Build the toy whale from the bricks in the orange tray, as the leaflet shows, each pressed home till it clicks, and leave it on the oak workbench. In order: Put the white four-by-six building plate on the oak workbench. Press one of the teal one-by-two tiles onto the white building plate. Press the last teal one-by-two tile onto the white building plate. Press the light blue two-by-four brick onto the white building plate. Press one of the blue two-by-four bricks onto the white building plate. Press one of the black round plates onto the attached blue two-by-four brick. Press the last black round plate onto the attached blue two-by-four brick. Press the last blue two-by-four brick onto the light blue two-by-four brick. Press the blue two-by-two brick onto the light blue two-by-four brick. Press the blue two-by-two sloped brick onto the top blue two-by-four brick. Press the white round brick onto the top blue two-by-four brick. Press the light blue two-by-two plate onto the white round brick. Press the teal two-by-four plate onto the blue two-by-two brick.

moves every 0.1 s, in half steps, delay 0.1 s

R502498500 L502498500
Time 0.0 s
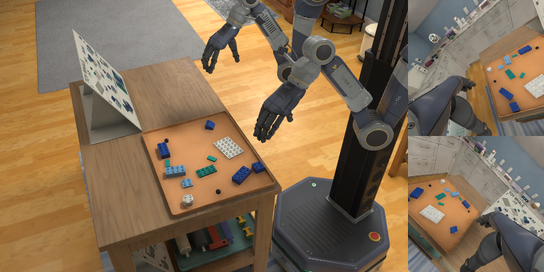C541 R511674540500600500415500448096t515488623i521606624m504606625r487607622l472604602e573686549 L542674453500600500585500552096t515512623i521394624m504394625r487393622l472396602e613682454

Rm500498500
Ri498500500m500481499r500489501l500498501
Ri496500500m500456485r500458494l502476507
Ri495500500m502446462r502437467l506446496
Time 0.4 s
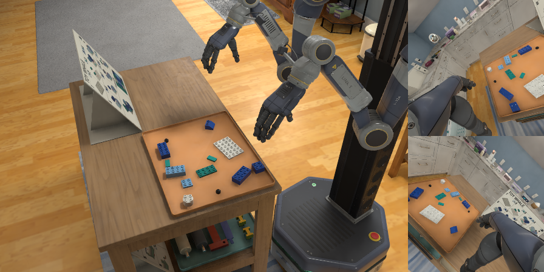C541 R511674540500600500415500448096t515488623i520606624m504593625r487599622l472602604e572686549 L542674453500600500585500552096t515512623i521394624m504394625r487393622l472396602e613682454

Rm502460457r503451448l507440468
Ri498500500m502484470l505463455
Rl501490466
Rm500499494l500500486
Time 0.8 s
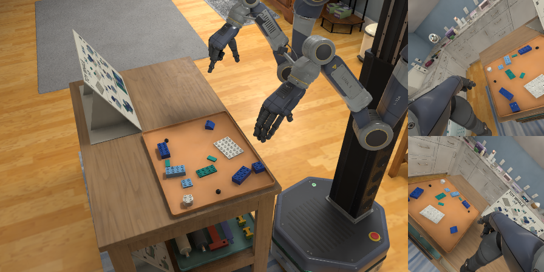C541 R511674540500600500415500448071t515488623i516605624m506544580r490540572l479538570e572686549 L542674453500600500585500552096t515512623i521394624m504394625r487393622l472396602e613682454

Rm500500496r500500495l500501494
R504504499m500500497 L504504499
R504516499r500500498e502516500 L504516499e502518500
R502530500r500500499e498534500 L502532500e498534500
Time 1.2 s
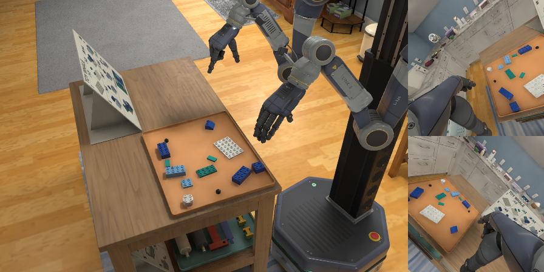C541 R511675540500600500415500448072t515488623i515606624m506544575r490540567l479539560e573686549 L543675453500600500585500552096t515512623i521394624m504394625r487393622l472396602e614682454

R502544500e502542500 L502544500e502544500
R502550500e510544498 L500548500e506544501
R502546502e508542499 L502546500e506544501
R502540502e502540500 L504540499e502540500
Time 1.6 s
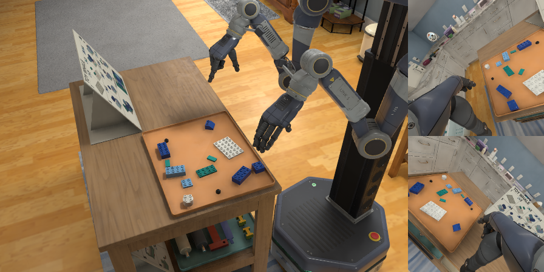C541 R511685540500600500415500448072t515488623i515606624m506544575r490540566l479539560e574695549 L542685453500600500585500552096t515512623i521394624m504394625r487393622l472396602e615691454

R502538500e500540500 L504538499e500540500
R502538500e498540500 L502538502e500540500
R502536500e498540500 L502538502e498540498
R502536500e496540501 L502538500e498540498
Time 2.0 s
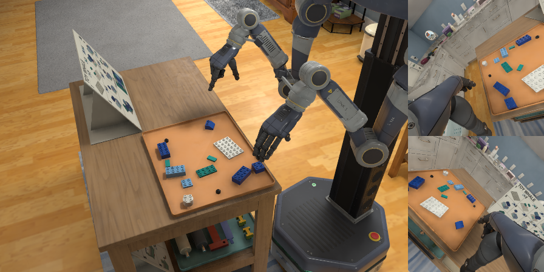C541 R511694540500600500415500448072t515488623i515606624m506544575r490540566l479539560e575704549 L542694453500600500585500552096t515512623i521394624m504394625r487393622l472396602e615700454

R504528499e488540500 L502530500e490538500
R504514499e484526500 L502514500e488524500
hold
hold
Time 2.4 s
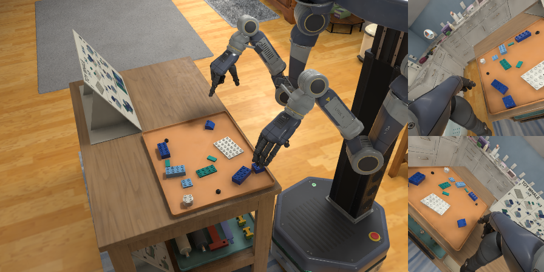C541 R511699540500600500415500448072t515488623i515606624m506544575r490540566l479539560e572711549 L542699453500600500585500552096t515512623i521394624m504394625r487393622l472396602e613707454

hold
hold
R502510473500510500500t500502500i500499500 L523494478
R502522447500522500500t500510501i500491501 L544486455
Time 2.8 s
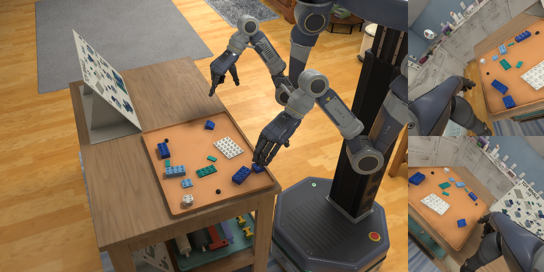C541 R511700540500600500414500449072t515488623i515605624m506544575r490540566l479539560e572711549 L543699453500600500585500552096t515512623i521394624m504394625r487393622l472396602e613707454

R504526433500530502500t500513501i500488501 L561480438
R505528428500532502500t500513498i500485495 L568478431
R503530429500534502500t500512492i500486488 L570478428
R502528433500532502500t501514484i501486484 L566478431
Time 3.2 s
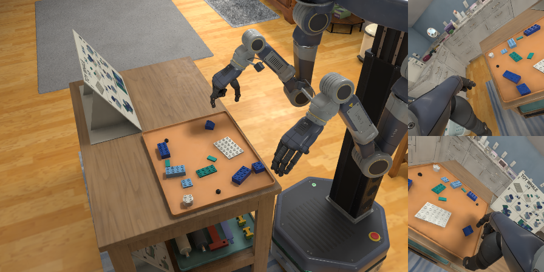C541 R512706525500600500405500469047t515503623i515588622m506544575r490540566l479539560e583712548 L556695439500600500585500552096t515512623i521394624m504394625r487393622l472396602e618709452

R502520449498524500500t501510485i501489488 L549482450500500500500e495500517
R501512469498516500500t501511490i501491494 L530488469e479498550
R501508480500510500500t499503498i499499500m500500499l500500499 L521492481e471494561
R501508482500510500500t500513497i501490497m500500497r500501498l500501498 L521492481e466490556
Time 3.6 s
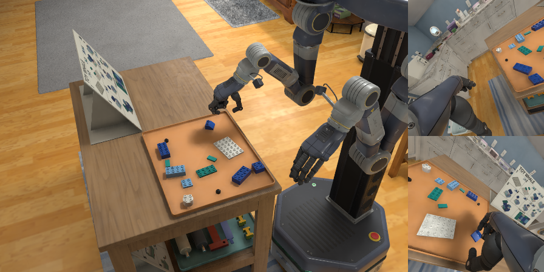C541 R512710515500600500401500485025t517518607i517573607m506544575r490540566l479539560e585712549 L565692429499600501585500552096t515512623i521394624m504394625r487393622l472396602e618709456

R503508479500510500500t500503499i500498499m500499500r500501500l501500500 L523492478e464486552
R503508479500510500500t501509497i502490496m500500499r500500499l501500499 L523494476e461480549
R502512471500514500500t500496500i500501501m500500501r500500501l500500501 L528492469e445470551
R501520455500522500500t500497501i499503502m500500501l500500501 L542486457e414444556
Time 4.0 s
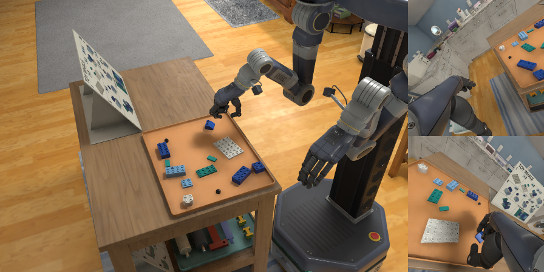C541 R512712510500600500400500493014t517526605i518566605m506543573r490540565l479539559e583712549 L570690424500600500585500552096t515512623i521394624m504394625r487393622l472396602e610706467

R501526441500528502500 L549484452e396422547
R502534437500530502500 L543488461e411426524
R503538441498530500500i500501500 L532492471e438444504
R504538459498522500500 L518494485e469472497
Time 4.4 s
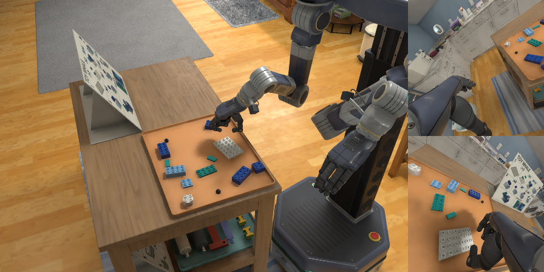C541 R512719498500600501401499514020t517522606i517571608m506543574r490540566l479539560e578712546 L579687415499600501585500552096t515512623i521394624m504394625r487393622l472396602e591691476

R503532477500512500500 Le492492499
R501518492
L502498500
hold
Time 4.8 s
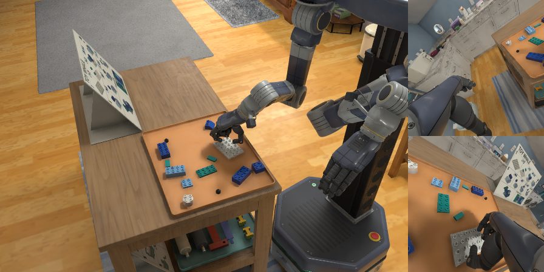C541 R512724493500600500403500522020t517522606i517571608m506543574r490540566l479539560e576712544 L580687414500600500585500552096t515512623i521394624m504394625r487393622l472396602e587688476

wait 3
R504498501
L504498501
R502498502
hold
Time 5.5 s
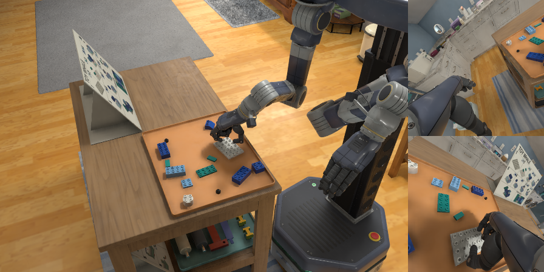C541 R512724493500600500402500522020t517522606i517571608m506543574r490540566l479539560e576712544 L580687414500600500585500552096t515512623i521394624m504394625r487393622l472396602e587688476

hold
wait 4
R504512501
R504524501
R504526501
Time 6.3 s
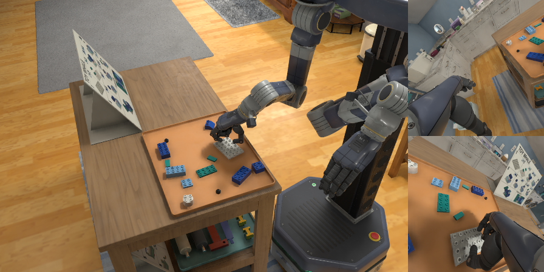C541 R512725493500600500402500522020t517522606i517571608m506543574r490540566l479539560e577712545 L580687414500600500585500552096t515512623i521394624m504394625r487393622l472396602e587688475

R502520502498500500500
R502512502
R502508502500500500500
hold
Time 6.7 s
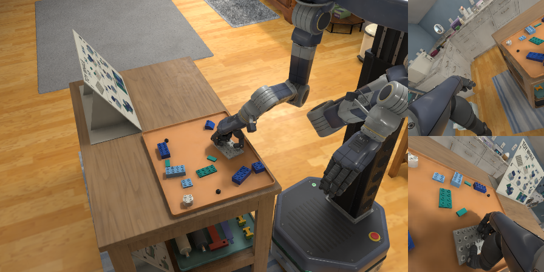C541 R512730493500600499402500522020t517522606i517571608m506543574r490540566l479539560e579712546 L580687414500600500585500552096t515512623i521394624m504394625r487393622l472396602e587688475

hold
hold
Rt501505500i501495500 L500500502
hold
Ri500495500
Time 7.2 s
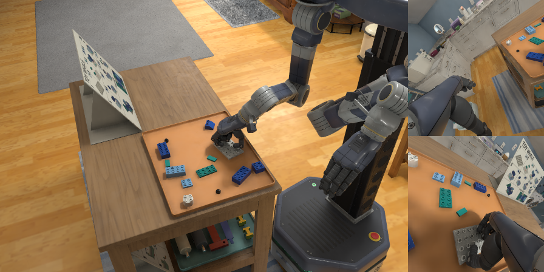C541 R512730493500600500402500522016t517524606i517569607m506543574r490540566l479539560e579712546 L580687414500600500585500552096t515512623i521394624m504394625r487393622l472396602e587688476

Rt500498501
R500500500t499500500i500498499l500500499
R502498500t500503499i501496498m500500497r500500497l500500498
R502490502t500505499i501495498l501500497
R502480502m500500497r500500497
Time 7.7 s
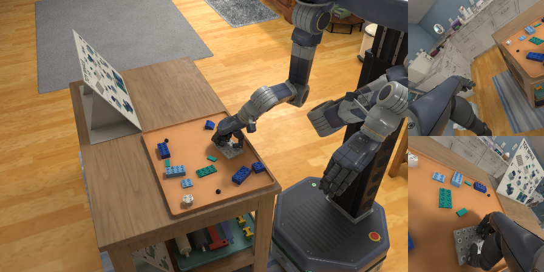C541 R512730493500600500402500522016t517525606i517567608m506543573r490540565l479539559e579712546 L580687414500600500585500552096t515512623i521394624m504394625r487393622l472396602e587688476

R502472502t501506498i501493498m500500497r500500497l501500497
R502466500m500500497r500500497
R502472500i501492497m500500497r500500497l500500498
Rt500504498i501494498m500500497r500500497l500500498
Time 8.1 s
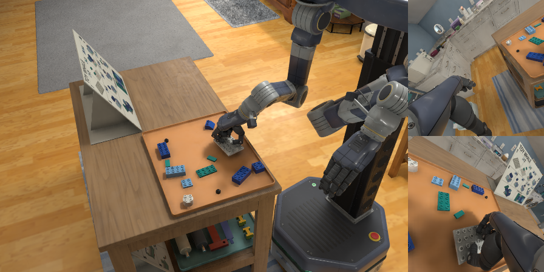C541 R512724493500600500402500522015t517525607i517567608m506543569r490540561l479539555e577712545 L580687414500600500585500552096t515512623i521394624m504394625r487393622l472396602e587688476

R500496500t500503499i501496499m500500497l500501498
Rm500501498r499501499
Rm500501500r499502500l500501500
R496494511t499503498i500496498
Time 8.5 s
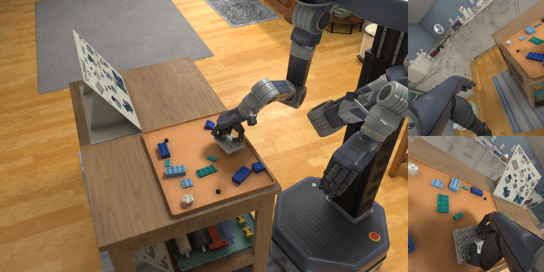C541 R512723493500600500402500522015t518525607i518567609m506544566r490540559l479540553e576712544 L580687414500600500585500552096t515512623i521394624m504394625r487393622l472396602e587688476

R484482529
R471478551
R459486573i501495498
R449494589t500502499
